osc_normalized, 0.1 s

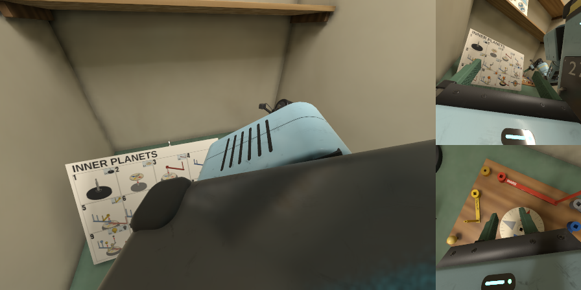R 51 -789 107, 50 -22 -84, -39 -92 0, 45. L 289 -1 180, 15 -94 29, -98 -10 18, 110. Base. Head -80 37. Camera 119 -86 551, 14 -79 -60, -98 -18 0

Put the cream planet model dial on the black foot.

[-0.075, -0.004, -0.080, 0.016, 0.035, 0.013, 0.18, 0.000, 0.000, 0.000, 0.000, 0.000, 0.000, -1.00, 0.000, 0.000, 0.000, 0.000, 0.000]
